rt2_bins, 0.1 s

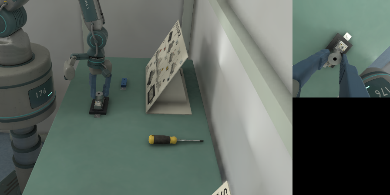R 383 66 885, -7 -8 -99, -67 -74 10, 34. Camera 1051 -894 1601, -35 77 -53, 90 43 3

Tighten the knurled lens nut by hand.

0 127 131 128 129 128 88 255
